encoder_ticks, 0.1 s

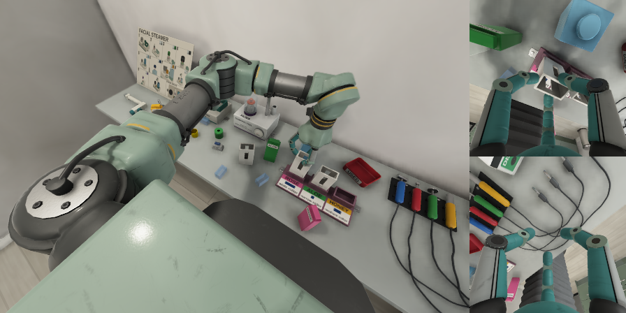R joints 101 68 -99 80 -123 112 -37, 484 -521 199, 0 0 -100, -98 -21 0, 48, tips 0 -32 147, 28 16 147, -28 16 147. L joints 86 20 -89 95 -129 108 11, 501 49 133, 0 0 -100, 87 -49 1, 36, tips 0 28 146, 23 -11 145, -23 -11 146. Torso joints 426. Base. Camera 87 40 602, 48 34 -81, 58 -82 0
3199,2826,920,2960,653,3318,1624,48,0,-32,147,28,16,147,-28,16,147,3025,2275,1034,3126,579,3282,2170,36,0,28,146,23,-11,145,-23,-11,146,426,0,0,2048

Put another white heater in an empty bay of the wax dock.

3199,2827,920,2961,653,3318,1624,48,0,-32,147,28,16,147,-28,16,147,3023,2275,1034,3127,578,3281,2172,22,0,18,142,15,-5,142,-14,-3,142,426,0,0,2048
